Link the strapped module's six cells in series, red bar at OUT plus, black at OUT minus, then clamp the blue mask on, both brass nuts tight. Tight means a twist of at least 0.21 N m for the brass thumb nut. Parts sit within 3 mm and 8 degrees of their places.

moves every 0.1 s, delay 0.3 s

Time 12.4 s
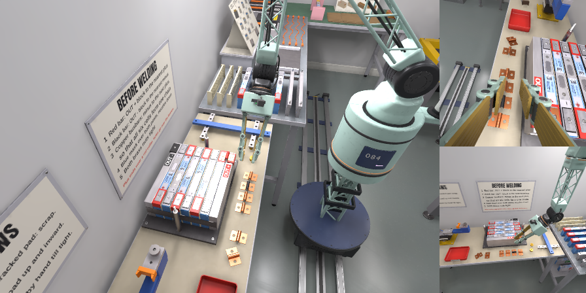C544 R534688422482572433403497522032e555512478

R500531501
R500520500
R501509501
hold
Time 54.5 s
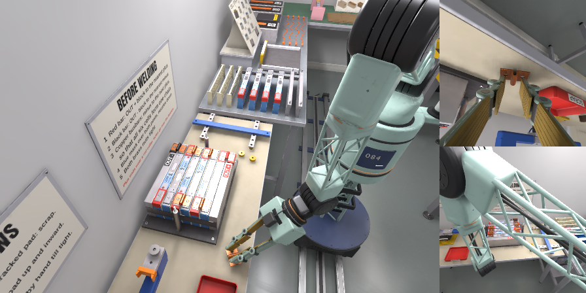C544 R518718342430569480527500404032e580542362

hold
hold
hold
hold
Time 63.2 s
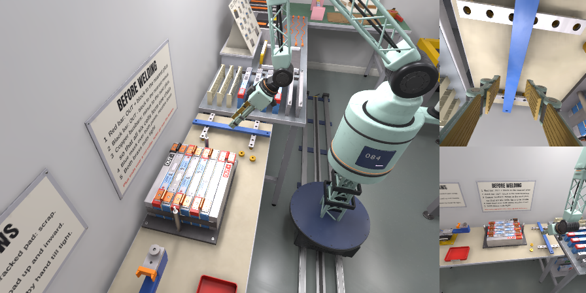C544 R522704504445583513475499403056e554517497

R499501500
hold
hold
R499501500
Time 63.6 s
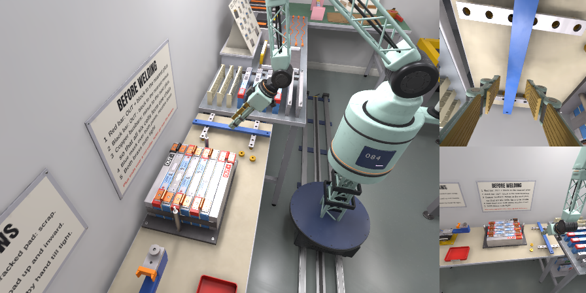C544 R522705504446583514475500403056e553518496

hold
hold
hold
R499506500
R498513501
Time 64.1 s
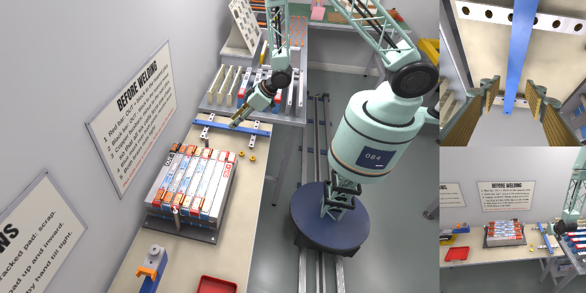C544 R522705504446583514475500403056e553518496

R497518501
R498518501
R499516500
R500514500
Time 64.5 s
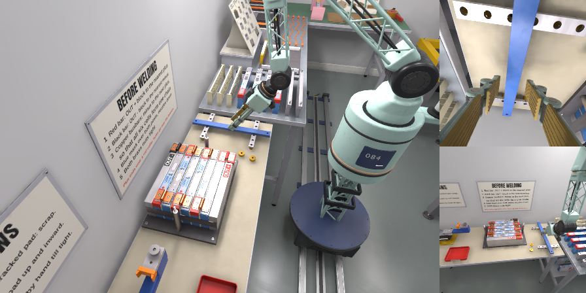C544 R521710505446583514475500403056e549523497

hold
R500502500
hold
R500501500500500500460
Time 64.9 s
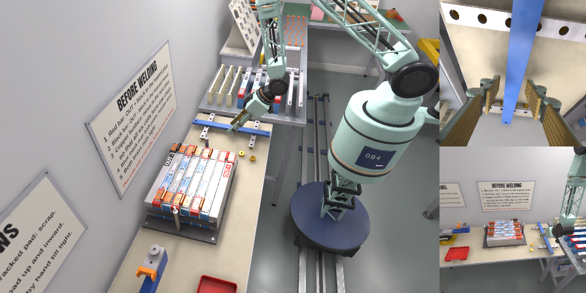C544 R521715505446583514475500403056e545529498

R500501500500500500460
R500500500500500500460
R500500500500500500460
R500500500500500500467
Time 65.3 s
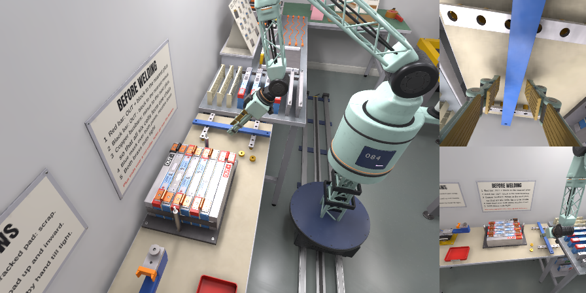C544 R521715505446583514475500403053e545529498

hold
hold
hold
hold
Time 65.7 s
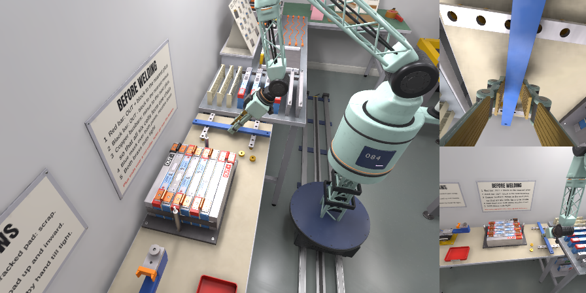C544 R521715505446583514475500403031e545529498

hold
R500499500
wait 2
R500491500
R501481500
R502466498
R503454497500499501500
R503447493500497501500
R502445490500496502500
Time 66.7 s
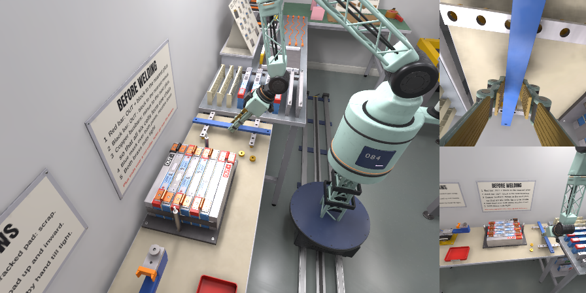C544 R521709505447583514475500403031e551521497

R498447485501495502500
R495449481501493502500
R492451475500490502500
R488455470500488502500
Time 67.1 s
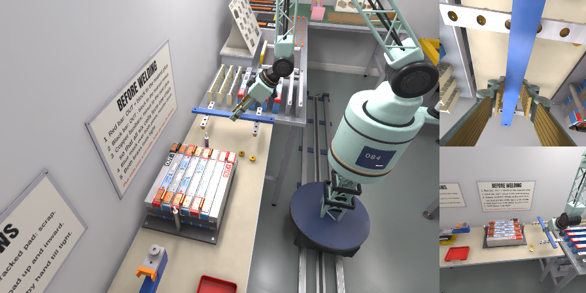C544 R522687500446584511480500402031e570498491

R485461465500486503500
R482466462499484503500
R479472459499482503500
R478477457499482502500
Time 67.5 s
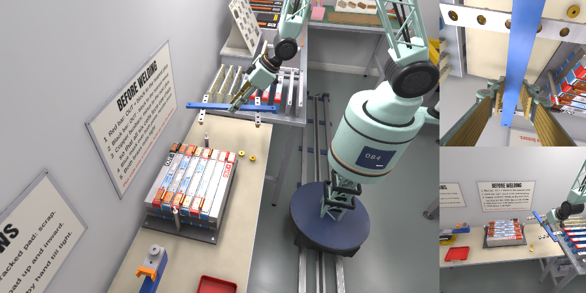C544 R517669488446584502497501400031e588483482

R477482455499482502500
R476486456498482503500
R476489456498482503500
R476492456498482502500
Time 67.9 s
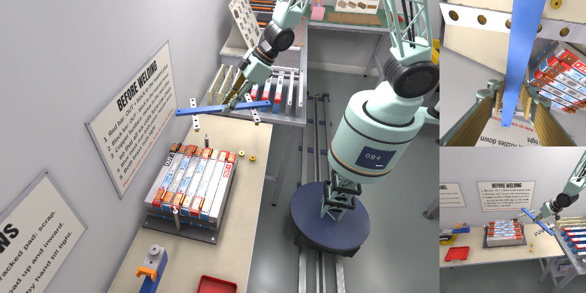C544 R508660470448585488524501403031e595478476

R477494456498482502500
R477495458498482502500
R478497459497482502500
R479498460498482502500
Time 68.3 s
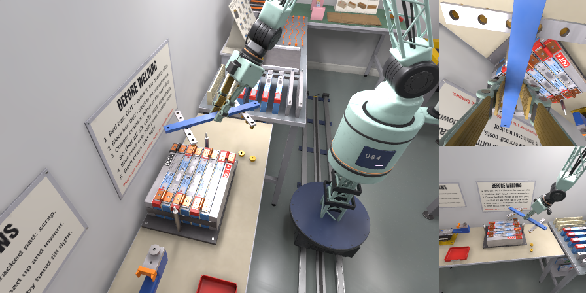C544 R499657452453584475549501413031e591480471

R479501462498482502500
R480502463498482501500
R482506466498483501500
R483509468498483502500
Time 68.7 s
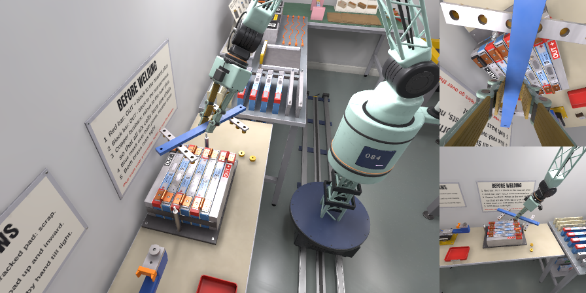C544 R489658434463584461574500432031e583486468

R485513471497483502500
R487516475498483501500
R489522479498483501500
R492526484498484502500
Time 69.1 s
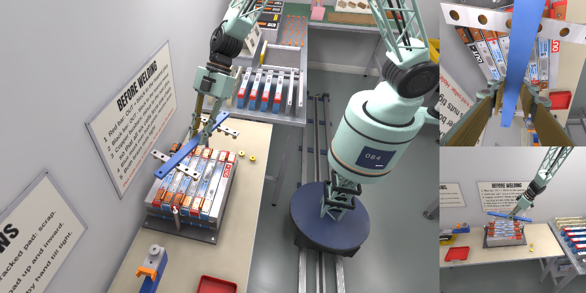C544 R483662422474584453587500452031e572494464

R496524491498488502500
R499518496498493501500
R501508499499498501500
R501502500
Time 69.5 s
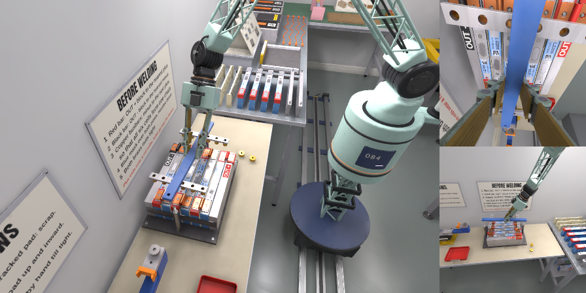C544 R479673415487583446597500476031e560506463

hold
hold
R500501501500499499500
R500504501
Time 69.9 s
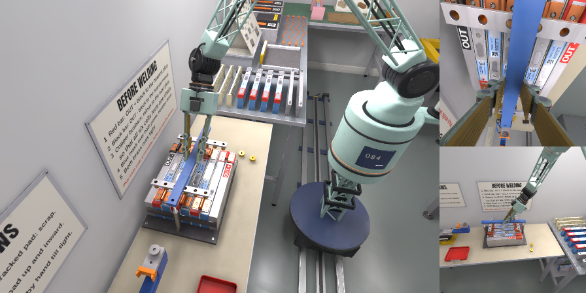C544 R479675415487583446597500476031e558508463

R500506501500500500500
R501505501501501501500
R501504501
R501505501501500500500
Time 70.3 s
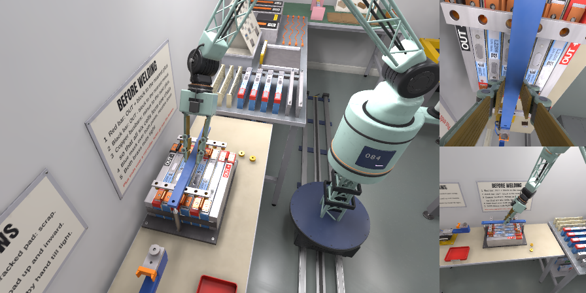C544 R479678415488584447597500477031e556510463

R500506500
R500506500
R501508501
R501511501
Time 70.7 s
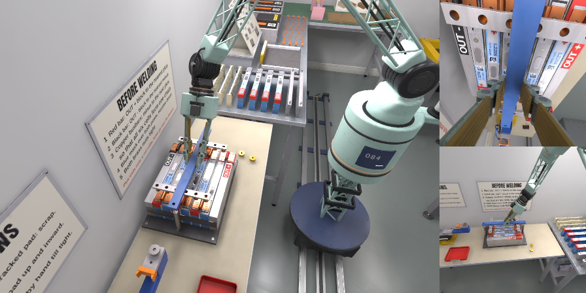C544 R479681415488585448597500477031e555511462

R501511501
R500510500
R500504500
hold
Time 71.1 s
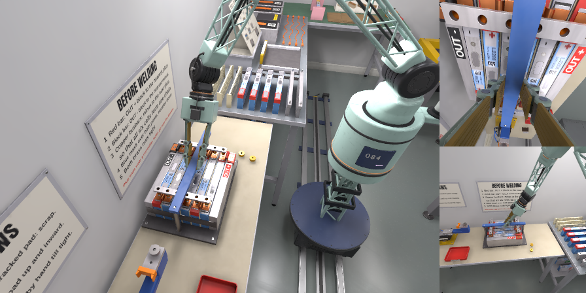C544 R479686415488584448597500477031e553514462

hold
hold
R500498501
hold
hold
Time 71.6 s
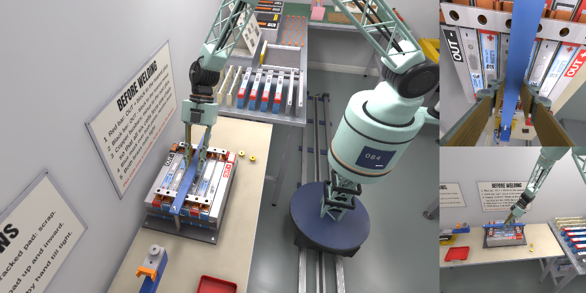C544 R479687415488584448597500477031e552515462

R500498500
R500500499500500500518
hold
R500500500
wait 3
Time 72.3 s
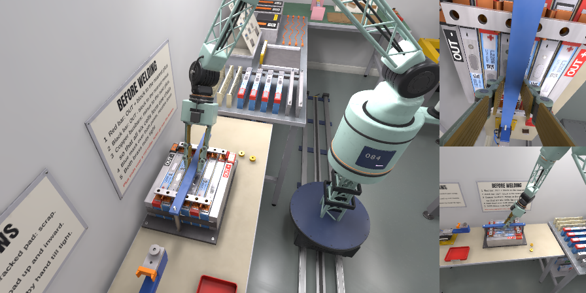C544 R479687415488585448597500477048e552515462

R500497500
R500490500
R501482501
R502475502500502501500
R506475505499506502500
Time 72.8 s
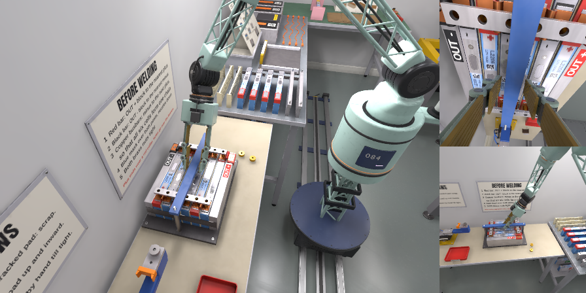C544 R479685415487584448597500477049e553514462

R513480512499512502500
R520487520500516502500
R525493525501517501500
R529498528502517499500
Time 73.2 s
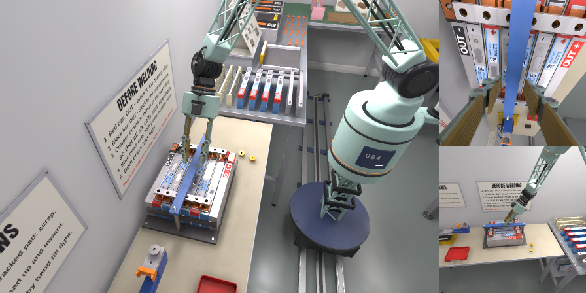C544 R482676417481584449595502468049e561505463

R531503529504516498500
R533505530506516497500
R534506531507516496500
R534507532507515495500
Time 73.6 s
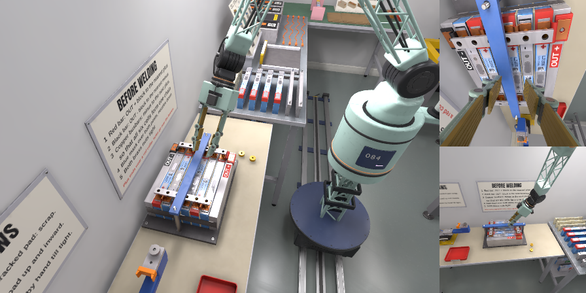C544 R493674429468584457583504445049e570496466

R533509531508514494500
R532512530508514493500
R530515528509514492500
R528517526508513491500
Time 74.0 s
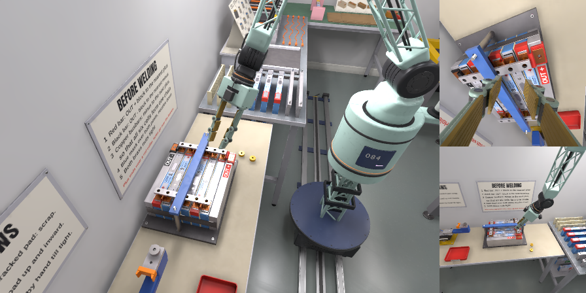C544 R507677443464589472569505428049e577490467

R526520523508513490500
R523523521508513489500
R520526518507512489500
R516527516506512489500
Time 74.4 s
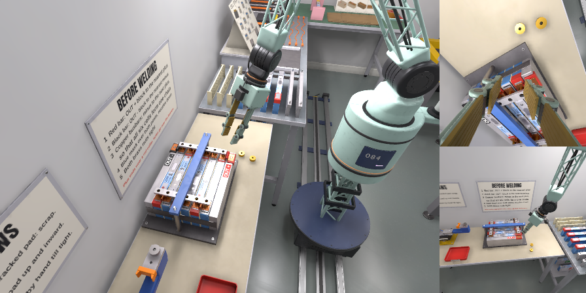C544 R519683454469594487554506416049e577490466

R513529513505512489500
R510529509504511490500
R504524507502509492500
R502519504501507493500
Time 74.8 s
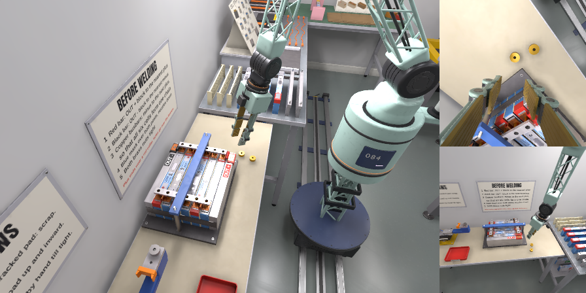C544 R526693461481598497541505409049e569497464

R500516502500505494500
R501516502499505494500
R501517503499505495500
R502518501499505496500
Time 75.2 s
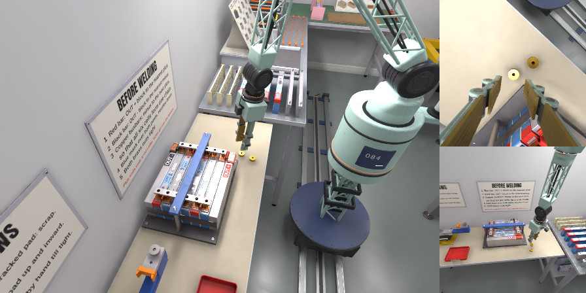C544 R529703463492600501530503405049e561505463

R500515500499504497500
hold
R500501500500501500500
hold
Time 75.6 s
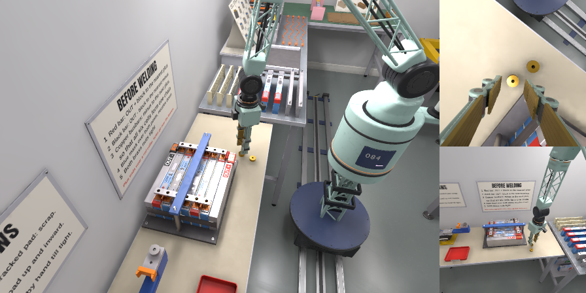C544 R530711464499600500523500403049e555512465

hold
hold
R500504500
R500509500
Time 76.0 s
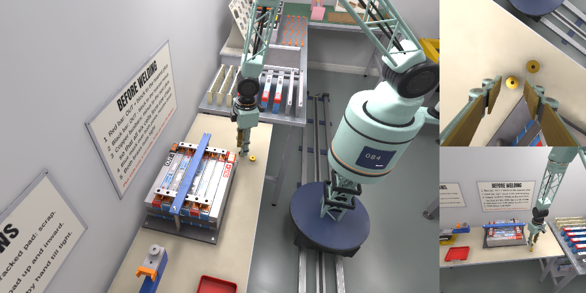C544 R529712464500600500522500402049e555512465

R500512500
R500512500
R500510501
R500508500
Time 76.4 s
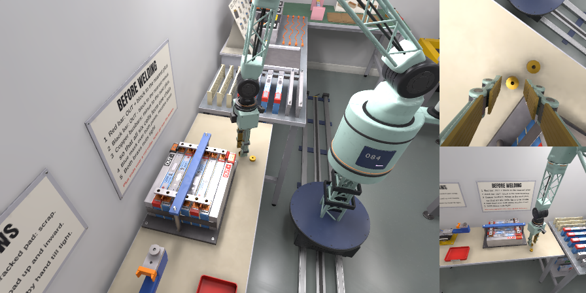C544 R530714464500600500522500402049e552514465

R500505500500500500500
hold
hold
R500499500500500500460
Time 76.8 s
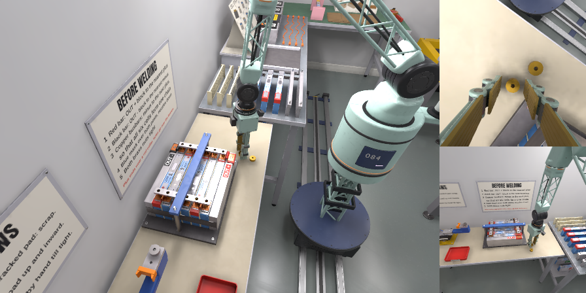C544 R530718464500600500522500402049e550518465

R500500500500500500460
R500500500500500500460
R500500500500500500460
R500500500500500500465
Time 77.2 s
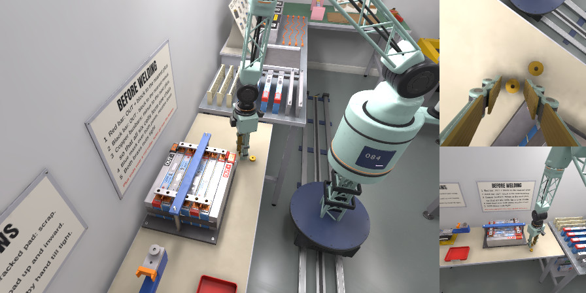C544 R530718464500600500522500402047e550518465

hold
hold
hold
R500492500500499500500
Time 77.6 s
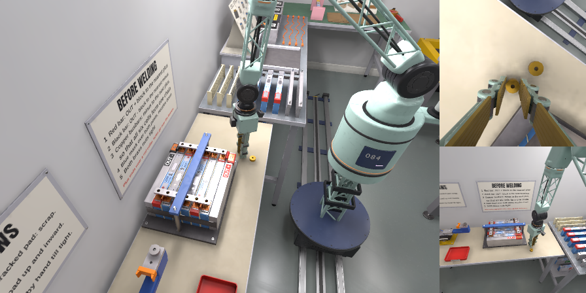C544 R530718464500600500522500402029e550518465

R500482500500497500500
R499470500500488500500
R498463500500480499500
R496461499500475499500
R493462499500474499500
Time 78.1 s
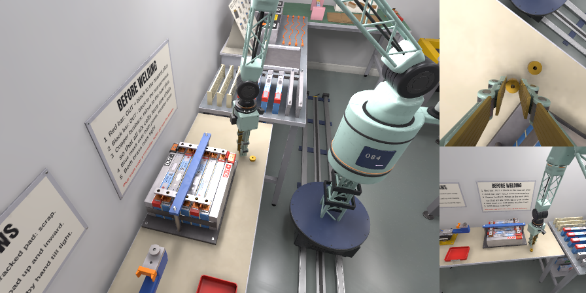C544 R529712464499600500529500404029e555512465

R489464498500474500500
R486466498500474500500
R483469497501474500500
R479471497501474500500
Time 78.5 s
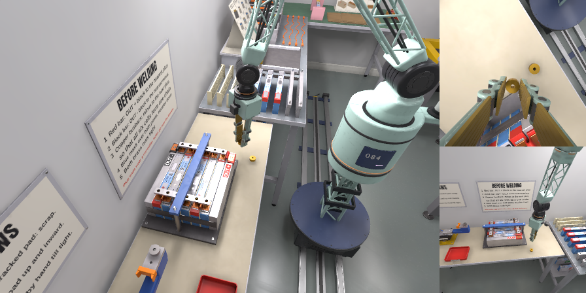C544 R527695464500600500562500422029e566499465

R475474496500475501500
R471477496500475501500
R466481495500474501500
R464483495500474501500
